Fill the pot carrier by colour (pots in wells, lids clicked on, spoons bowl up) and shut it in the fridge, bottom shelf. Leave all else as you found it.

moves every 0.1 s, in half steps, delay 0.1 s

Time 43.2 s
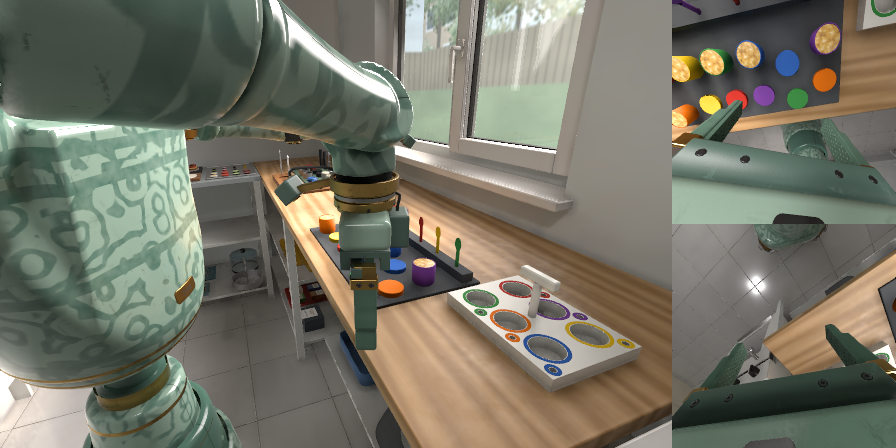C521 R504560337500600499507501600110e467489276 L516561438500600500491500400110e468519491

hold
B501501503
B503502510
L500500502 B505504520
R500500502 B507507531
L500500502 B510510540
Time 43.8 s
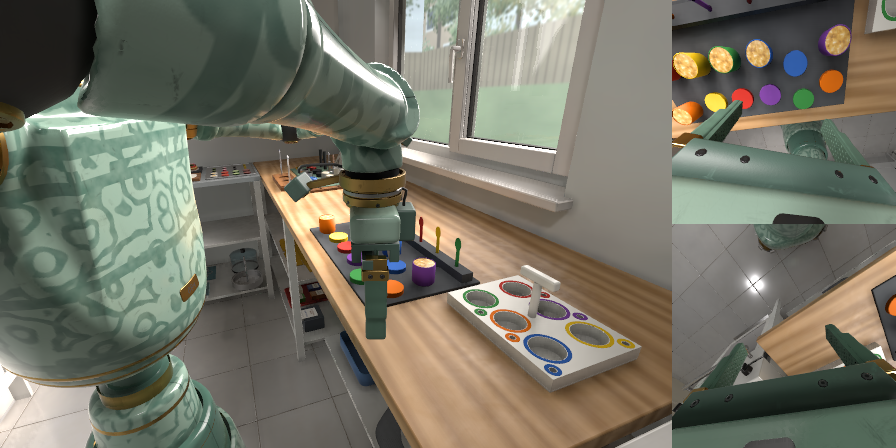C521 R508560344500600500502500600110e475489282 L515561446500600500497500400110e463519497

B513511549
B515513557
B516515564
B517517569
B518518575
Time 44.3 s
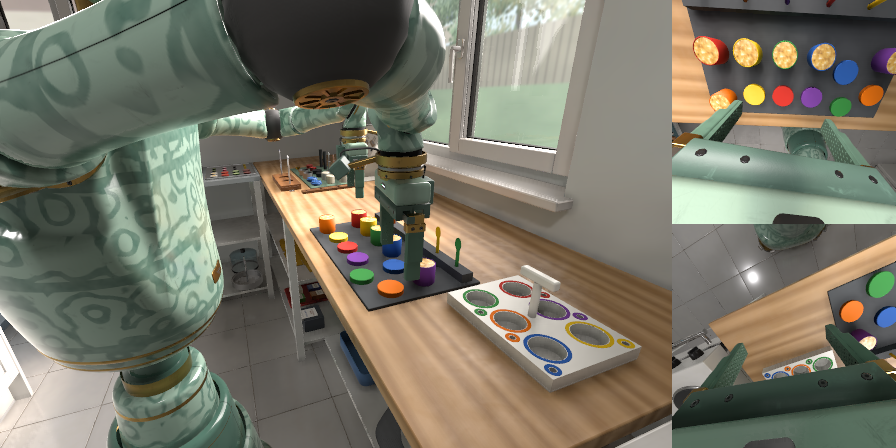C521 R521560378500600500480500598110e502489309 L506561478500600500519500402110e444519516

B519519578
B519519580
B519519581
B519519580
B519519578
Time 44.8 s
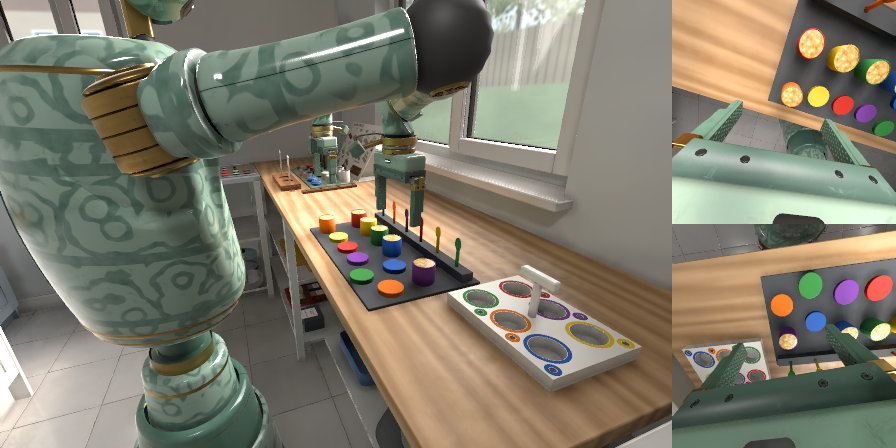C521 R526560421500600500454501589110e524489345 L484561514500600500544500410110e419519532

B519518574
B517516568
B516515564
B514513557
B512511548
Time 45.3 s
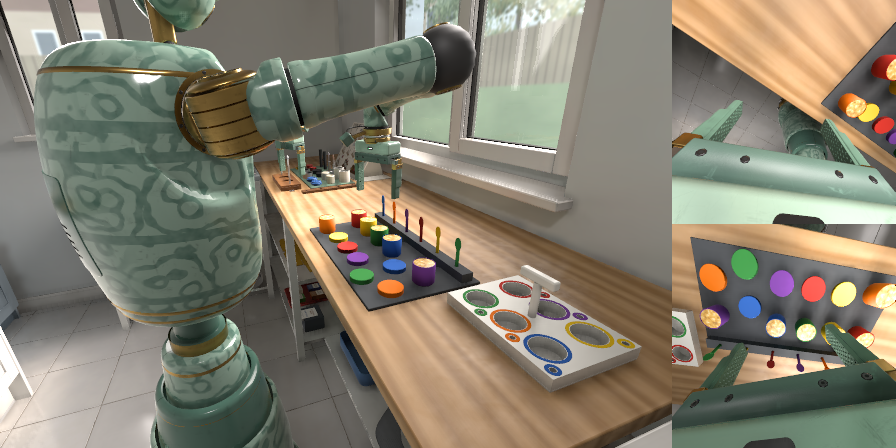C521 R519560466501600500431501573110e539489398 L453561544500600500567500426110e381519543

B510509539
B508507530
B505504520
B502502510
hold
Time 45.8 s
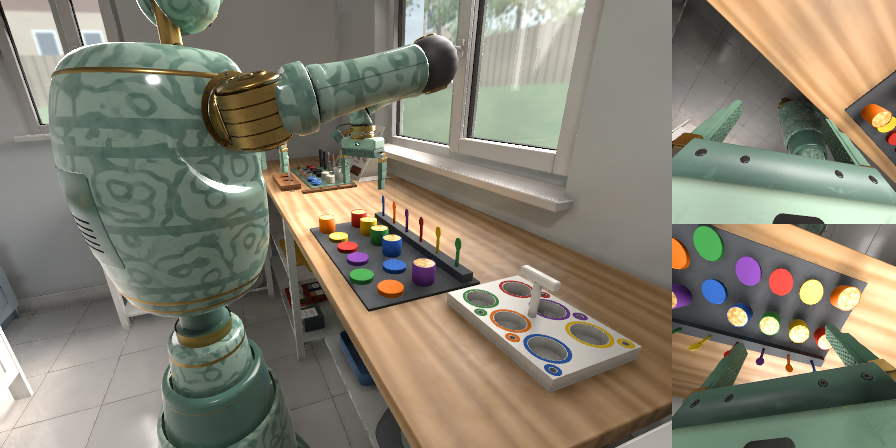C521 R514560482501600500424501565110e540489415 L440561552500600500575500433110e368519544

hold
hold
hold
hold
hold
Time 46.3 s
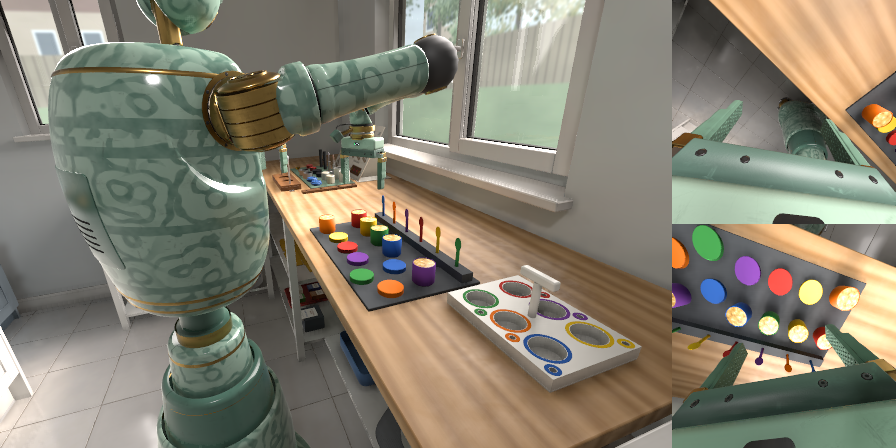C521 R514560481501600500424501566110e540489415 L440561551500600500574500433110e368519544

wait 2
R494500500502504504500
R486500500502508508500e502502496
R480500502504512514500e502500494
R472498503506516518500e504502490
R464496505507522524500e506508486
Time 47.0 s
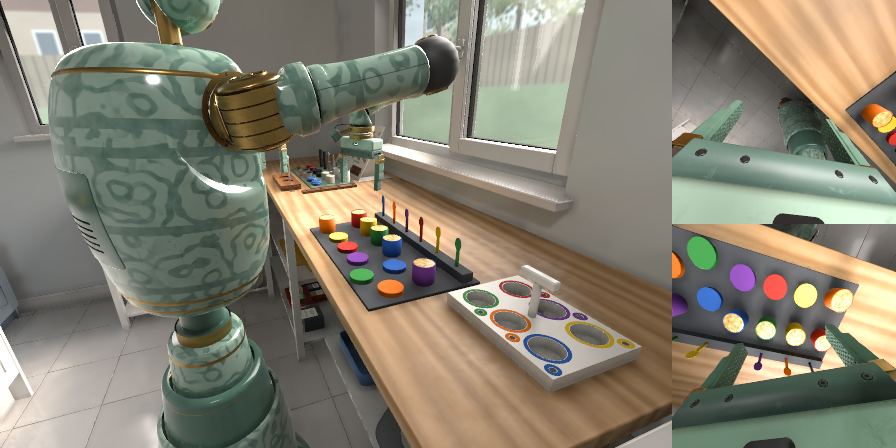C521 R510560482493600502430493571110e541490414 L440561552500600500574500433110e368519544

R458492507507528530500e508508480
R454486509507534536500e508508478
R450482513507540542500e508510478
R446472519505548548500e509506474
R447460523503554556500e509508472
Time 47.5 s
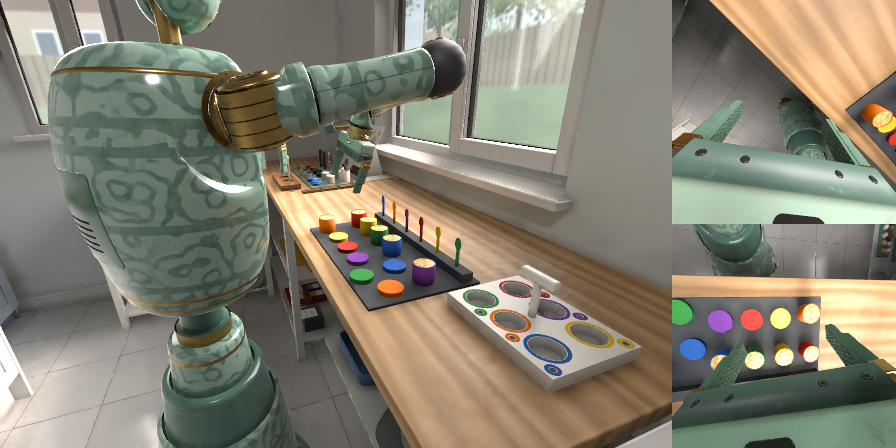C521 R498557484464592515461471587110e543492408 L440561551500600500574500433110e368519544

R451450527501560560500e511512464
R461440533499566566500e511518462
R473430539494570574500e509516464
R491422544490574580500e509516458
R513418546484580584500e507516460
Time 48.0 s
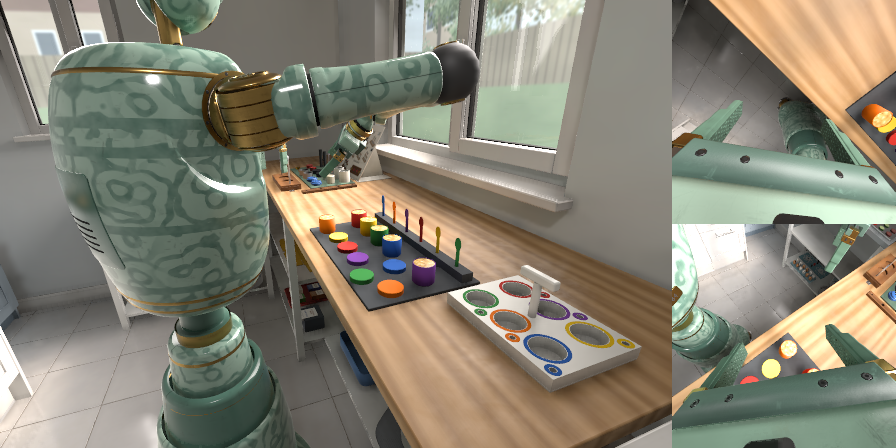C521 R488544492436565541527470591110e545494401 L440561551500600500574500433110e368519544

R537418547480580590500e507518456
R561424545478584596500e505518456
R585436538476584600500e505518450
R607452526476584602500
R624474513474586605500
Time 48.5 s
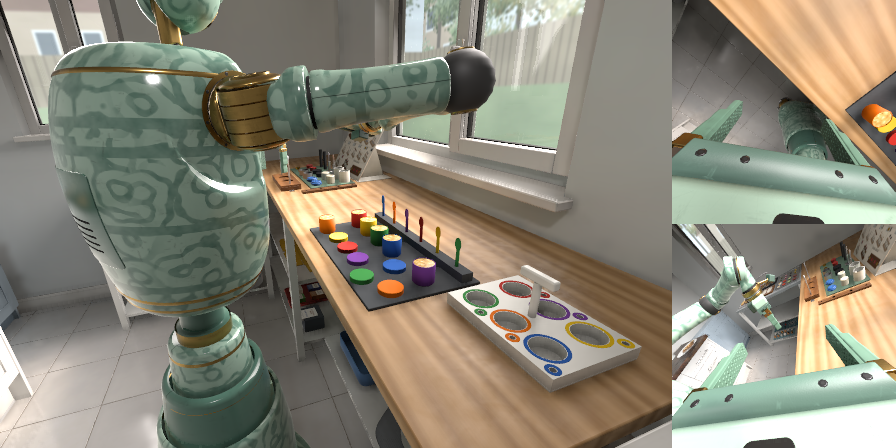C521 R502523505451522584581546535110e546499387 L440561551500600500574500433110e368519544

R636494495472586607500
R639522475474586607500
R635544457474586607500
R625564439476586606500
R616578420476590606500
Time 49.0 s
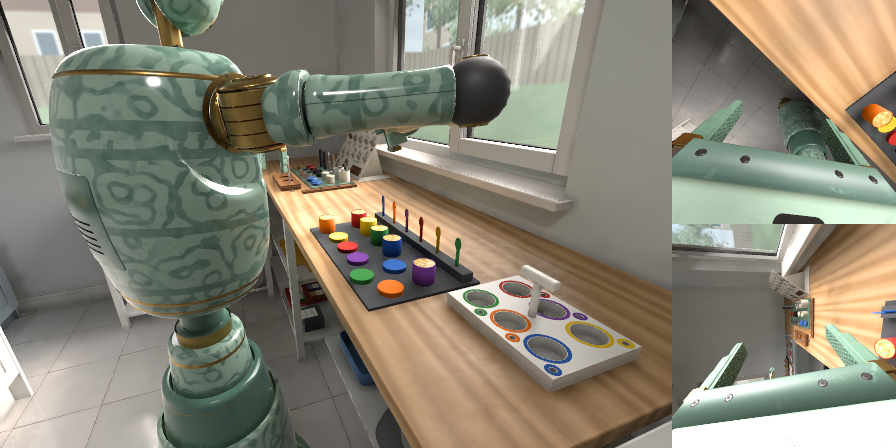C521 R538527500506526596502597474110e545502374 L440561551500600500574500433110e368519544

R596586404478590602500
R576590392480590596500
R553590383480588590500
R533586379480586584500
R511576380478582574500
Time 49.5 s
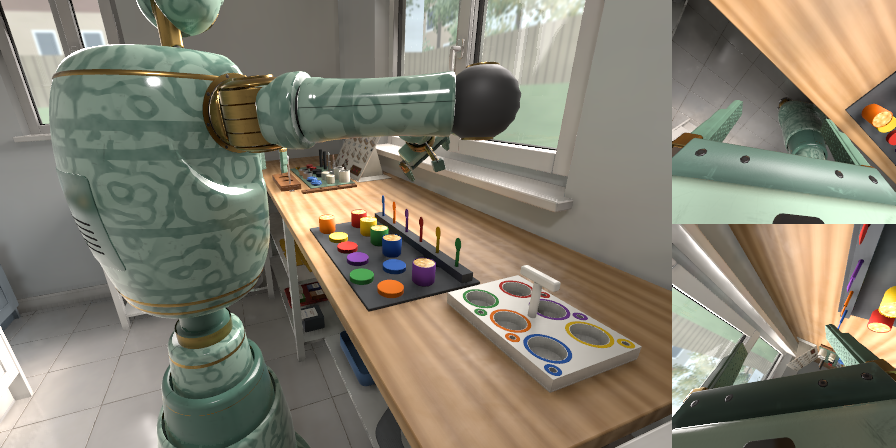C521 R559548476536561570418557492110e543504365 L440561551500600500574500433110e368519544

R492566384479576566500
R480556388477572558500
R472546395477566552500
R468536403477560546500
R464526415477552540500
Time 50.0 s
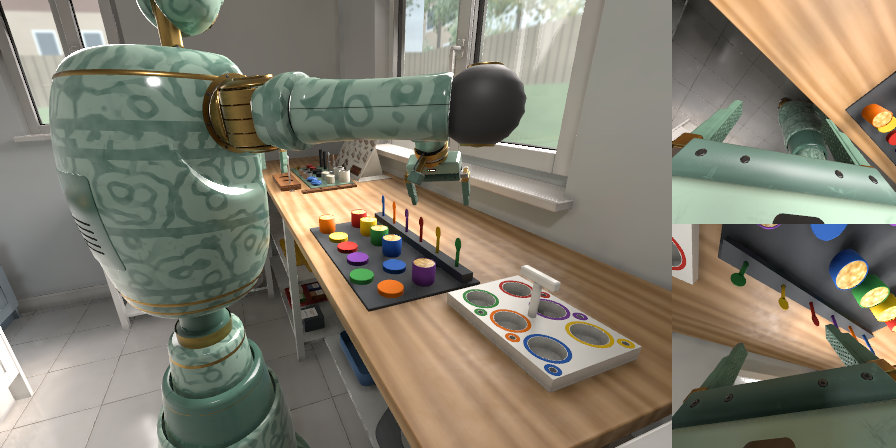C521 R557565446526591531413508549110e540505356 L440561551500600500574500433110e368519544

R464518425477544532500
R467512437479538526500
R469506447484532522500
R475504457486524518500
R481502468488518514500
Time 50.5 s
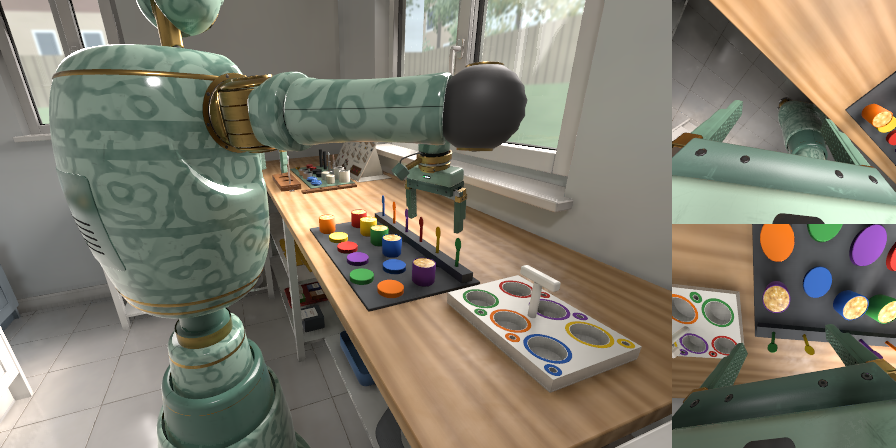C521 R549570427507599507439499579110e537505351 L440561551500600500574500433110e368519544

R486500478492512510500
R492500488496508506500
R496500494
hold
hold
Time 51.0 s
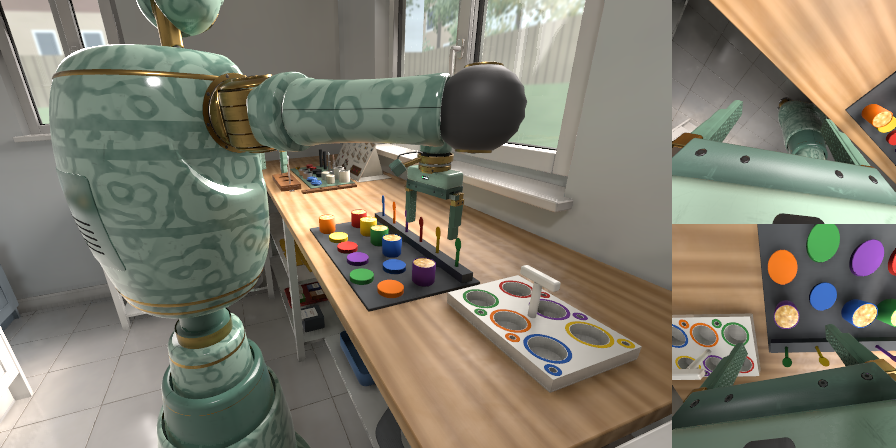C521 R546570421500600500448500585110e536505349 L440561551500600500574500433110e368519544

hold
R500504500500500500460
R500514500500500500460
R500536500500500500473
R500556500
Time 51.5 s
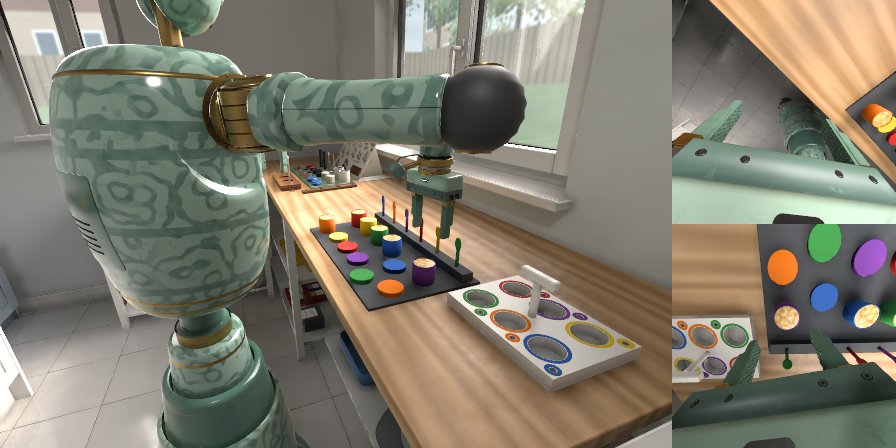C521 R546574421500600500448500585065e537506350 L440561551500600500574500433110e368519544

R500564500
R500562500500498498500
R500546498
R498526500
R498510500
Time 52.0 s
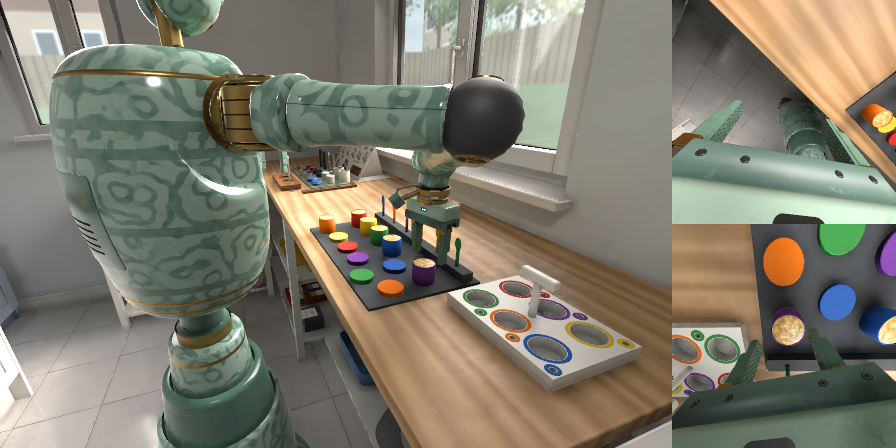C521 R546587421500600500447500585065e538509353 L440561551500600500574500433110e368519544

hold
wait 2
R500500500
R500502500
R494510502
R490518506
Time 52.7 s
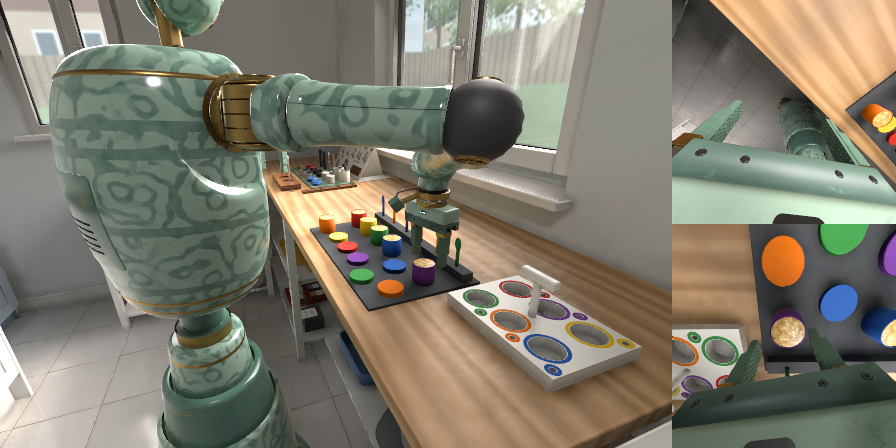C521 R545589422500600500447500585065e538509353 L440561551500600500574500433110e368519544

R492526506
R496532504
R498526500
R500518498500502500500
hold
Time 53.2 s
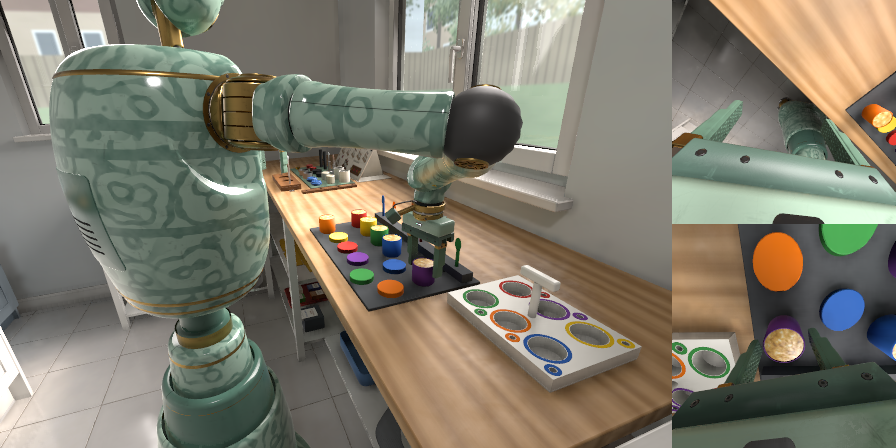C521 R544596422500600500448500585065e540511356 L440561551500600500574500433110e368519544

hold
hold
R500500500500500500481
hold
hold
R498498500
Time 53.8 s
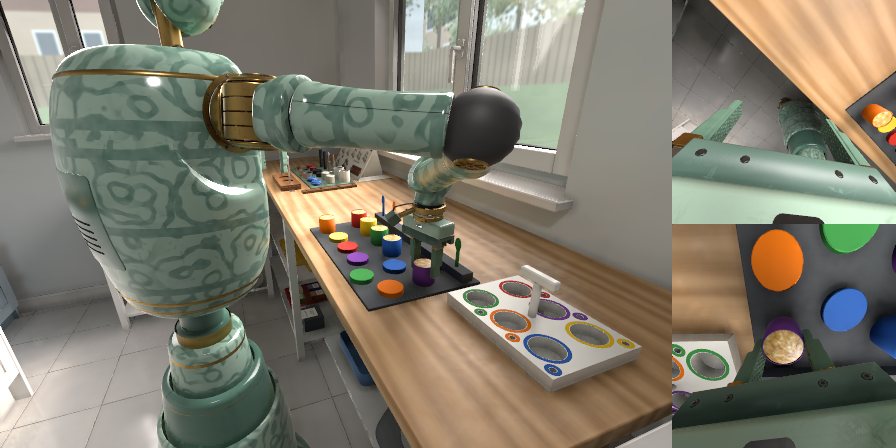C521 R544597422500600500448500585049e540511356 L440561551500600500574500433110e368519544

hold
hold
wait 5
R498484500
R498466500
R500442498
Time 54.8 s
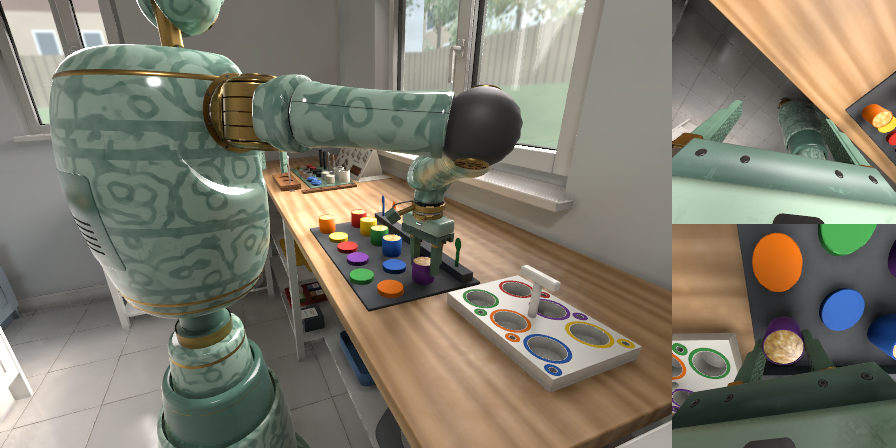C521 R544593423500600500448500585049e539510355 L440561551500600500574500433110e368519544

R502420496
R514408488
R531410477
R549426463500500502500
R565444451
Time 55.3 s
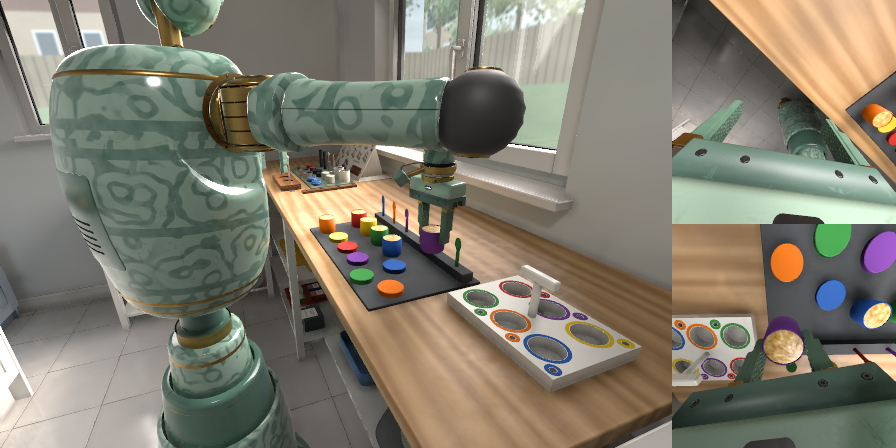C521 R549573419500600500448500585049e536507349 L440561551500600500574500433110e368519544

R575458444500500500500
R579468442
R581472442500502500500
R581472440
R581470440
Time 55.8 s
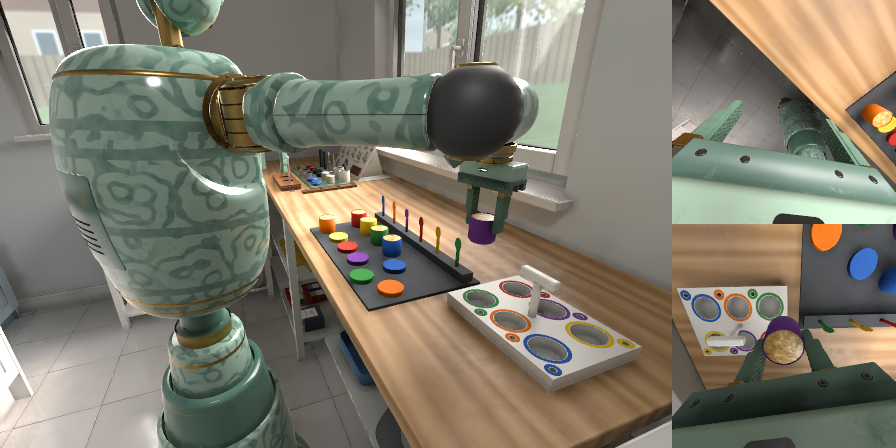C521 R572562403499600500449499586049e532505342 L440561551500600500574500433110e368519544

R579472440
R579480442500502498500
R575494446
R557524457
R541554471
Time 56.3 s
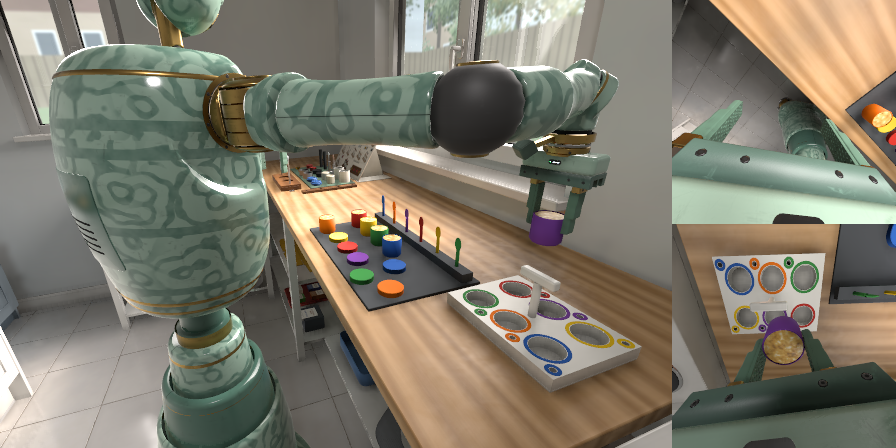C521 R590559389499600501449499586049e533505343 L440561551500600500574500433110e368519544

R522580486
R508594494
R500598498e510508514
R500590500
R500566500498500496500
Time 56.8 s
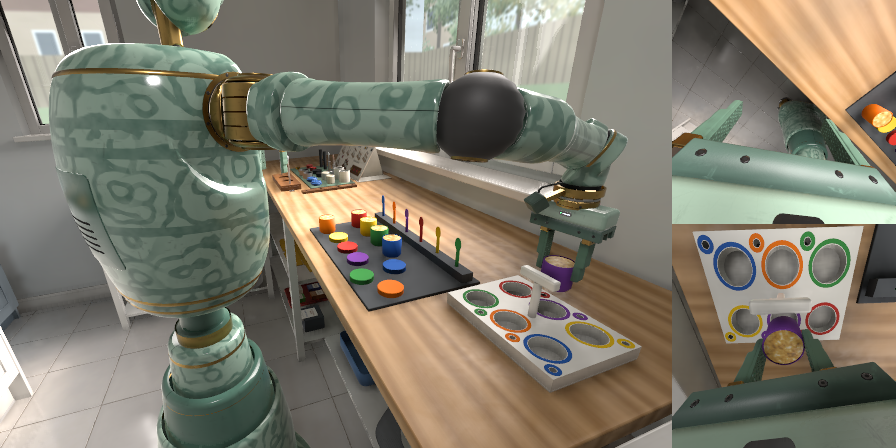C521 R594584387499600501449499586049e536508349 L440561551500600500574500433110e368518544

R498542502
R498520502
hold
hold
hold
R498506502
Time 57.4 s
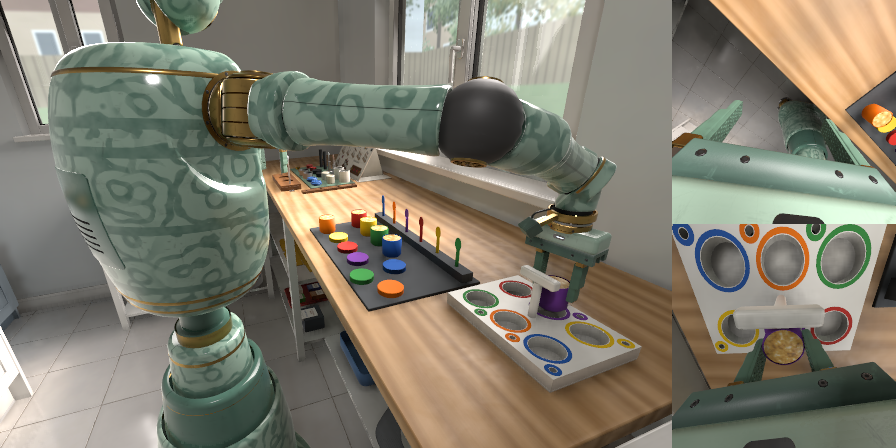C521 R594590387500600500449500586049e537509350 L440561551500600500574500433110e368519544

R498514502
R498518500
R498518500
R500518500
R500518500
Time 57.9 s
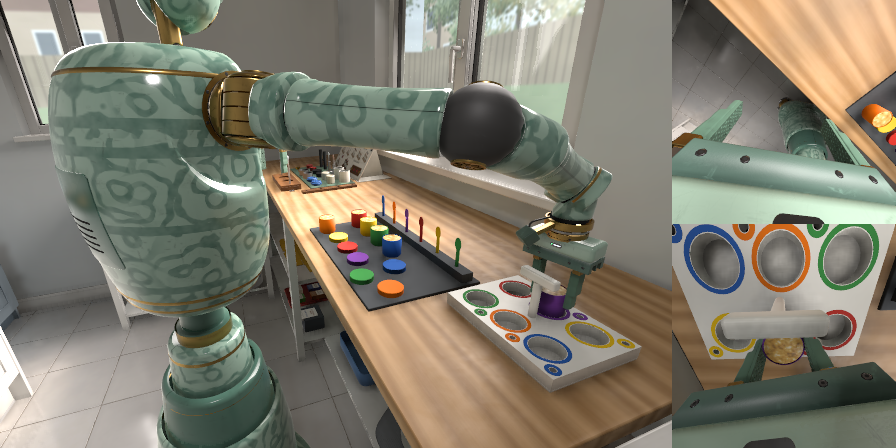C521 R594595387500600500449500586049e537510351 L440561551500600500574500433110e368519544

R500518500
R500514500
R498508498
hold
hold
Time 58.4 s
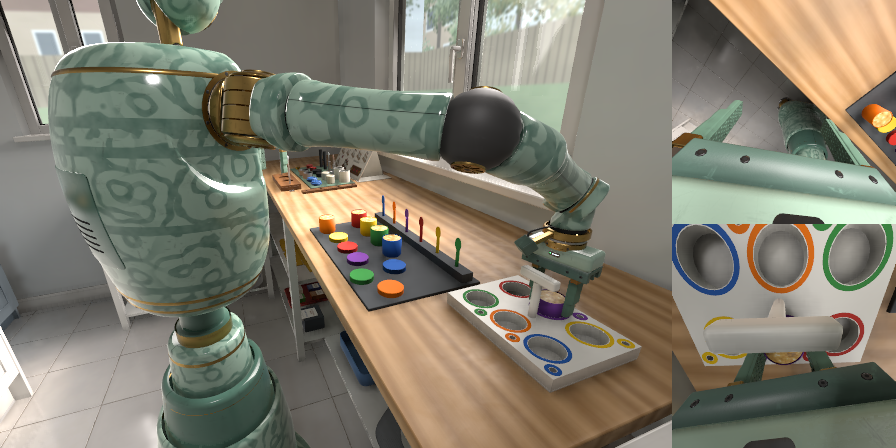C521 R594598387500600500449500586049e538511352 L440561551500600500574500433110e368519544

R500500500500500500511
hold
hold
hold
R498490498
R498478500
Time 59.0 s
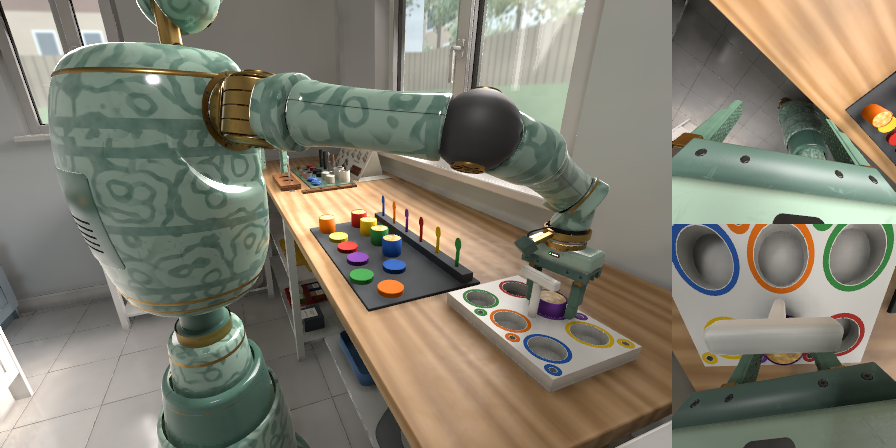C521 R594598387500600500449500586060e538511353 L440561551500600500574500433110e368519544

R498454500
R498428502
R492416508
R482418522
R473436529500498502506
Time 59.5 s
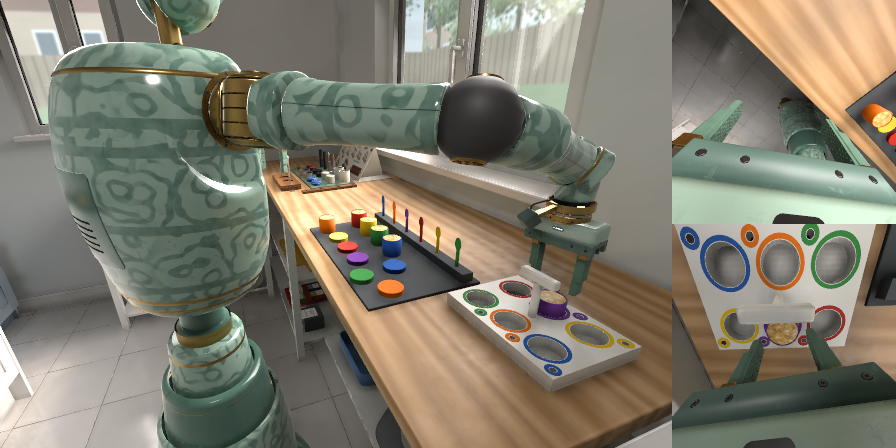C521 R593584388500600500449500586060e535508348 L440561551500600500574500433110e368519544

R473462531500494502500
R465484541500488502500
R451494559502482502500
R438498573500480500500
R432502579500480500500
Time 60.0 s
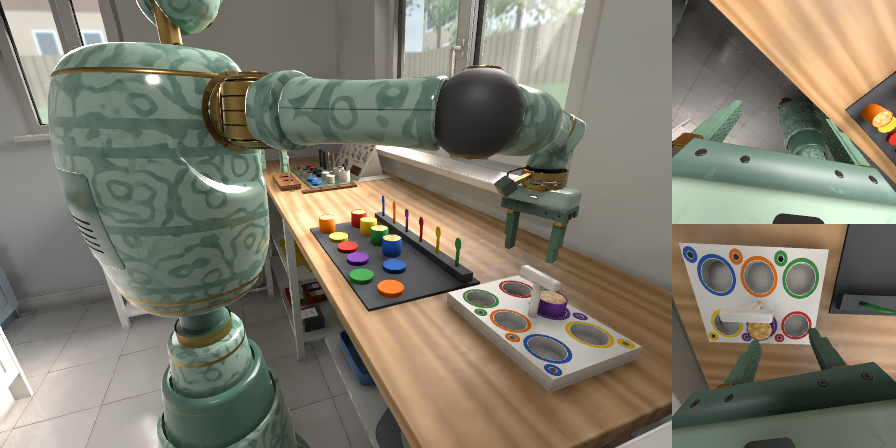C521 R584574398500600500442500582066e535506346 L440561551500600500574500433110e368519544

R430506581500482502500
R432508581502482502500e519498532
R430506583502482502500
R430504583500482500500
R430506581500482500500
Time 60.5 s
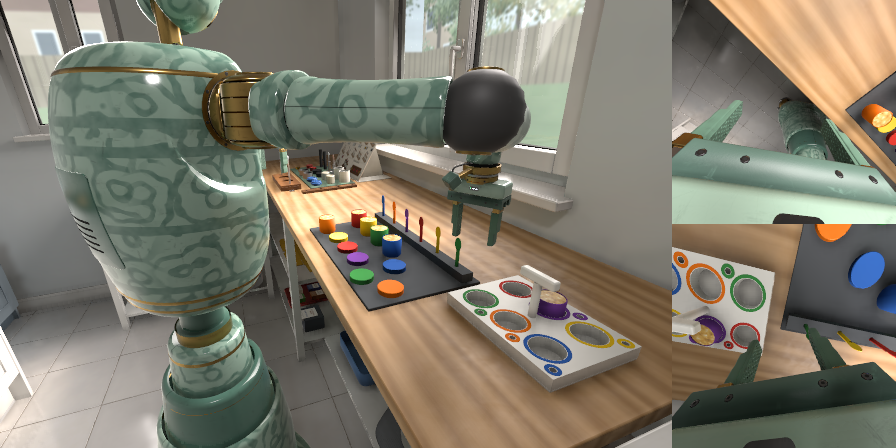C521 R566576420500600500429500570066e538506353 L440561551500600500574500433110e368518544

R430506581500480502500
R432506581500480502500
R430506583502482500500e520500572
R432504581502482500500e516500574
R434504577500482500500e514498580
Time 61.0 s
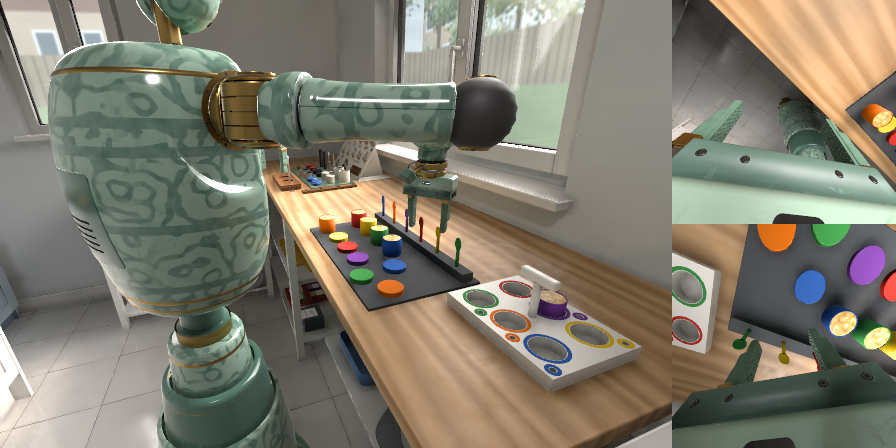C521 R547577442500600500418500557066e544508370 L440561551500600500574500433110e368519544

R445506565500484502500e508502570
R461506545502486502500
R471514531502490500500
R475530525
R482538522
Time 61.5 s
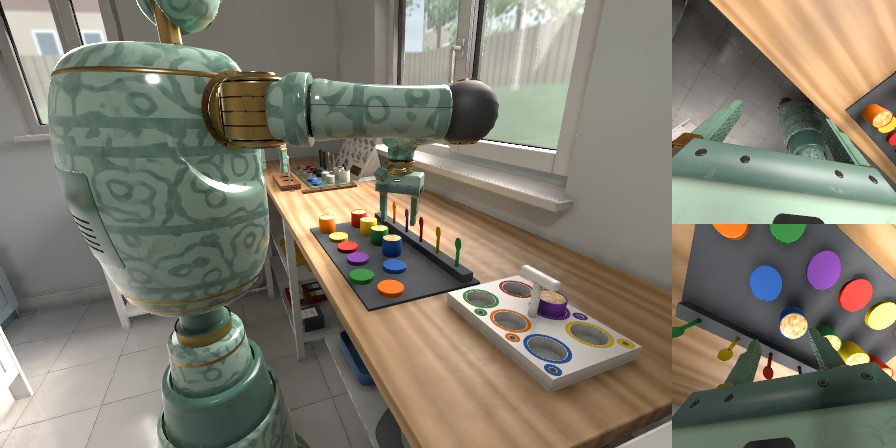C521 R533581458500600500410500544066e546510389 L440561551500600500574500433110e368518544

R490536512
R496526502
hold
R500502498
hold
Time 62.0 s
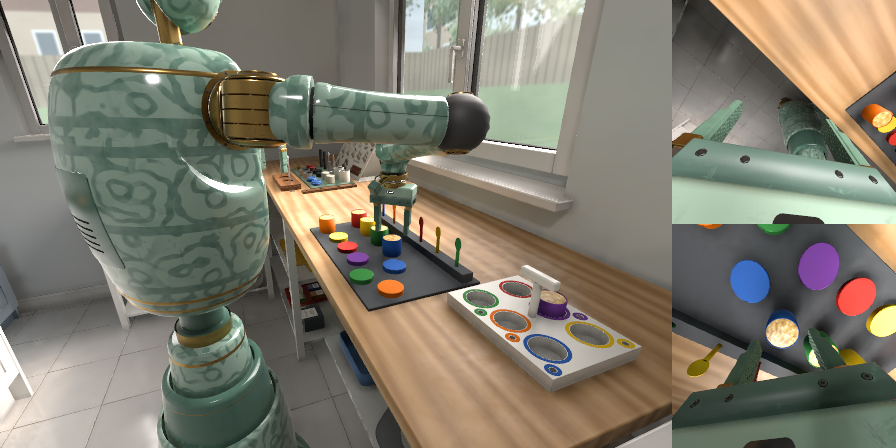C521 R531587460500600500410500544066e546513391 L440561551500600500574500433110e368518544

hold
R500510498
R500522496
R500532496
R502534496
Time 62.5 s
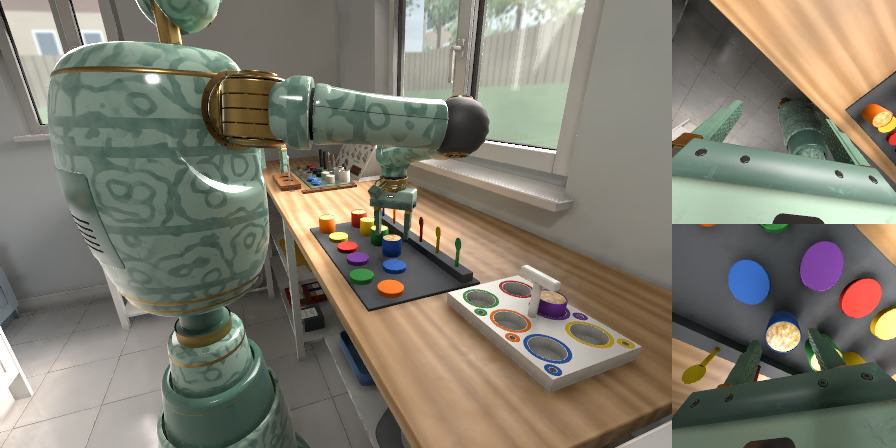C521 R531591460500600500410500544066e546514391 L440561551500600500574500433110e368518544

R500526498
R498516500500498500500
R500508500
hold
hold
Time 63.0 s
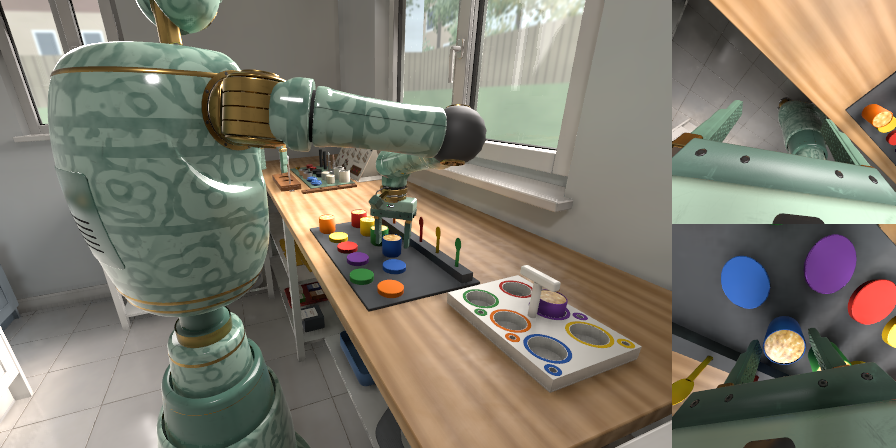C521 R531596459500600500410499544066e545517391 L440561551500600500574500433110e368518544

R500498500500500500481
hold
hold
hold
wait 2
R498484498
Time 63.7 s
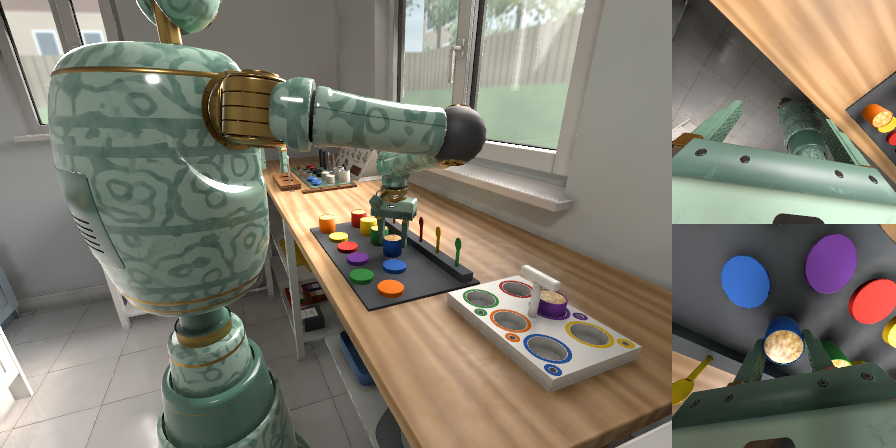C521 R531596459500600500410499544050e545517392 L440561551500600500574500433110e368518544

R500470494
R511466474
R523472448
R536478425
R542484409
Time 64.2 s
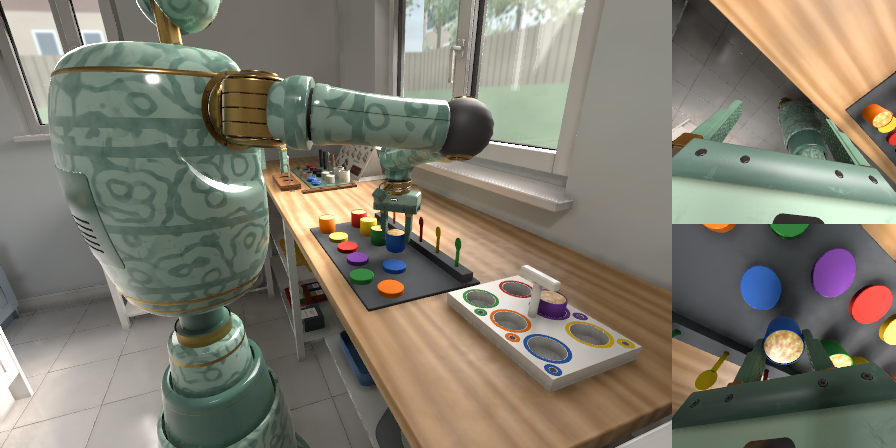C521 R535590452500600500410500544050e546513380 L440561552500600500574500433110e368518544

R544488401
R546488399
R546488399498502498500
R546488399
R544488401
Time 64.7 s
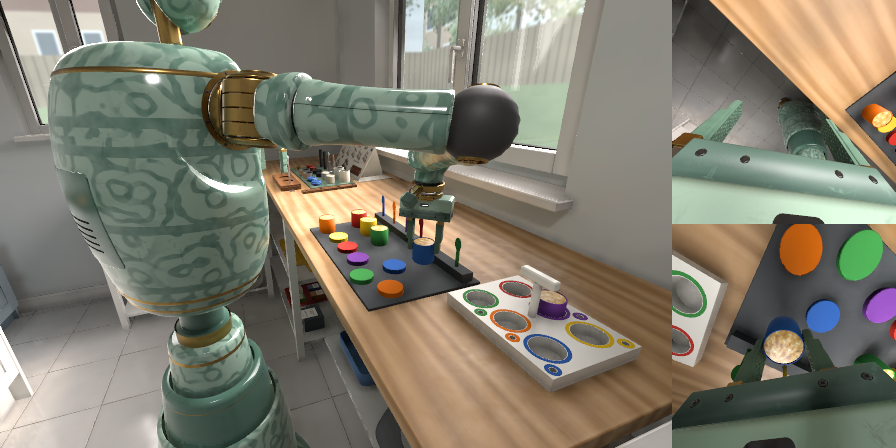C521 R547586426500600500410500544050e539509354 L440561551500600500574500433110e368519544

R546488399500500500500
R546488401
R546488399
R546488401
R546486401e461492455
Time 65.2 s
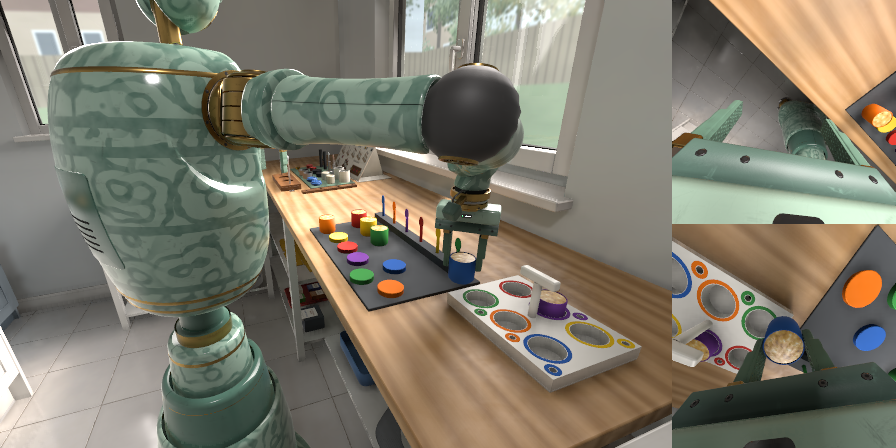C521 R560584399500600500410499544050e527505336 L440561551500600500574500433110e368519544

R546486401e463496459
R544488403e467500467
R544488399
R544492403498502498500
R538508421
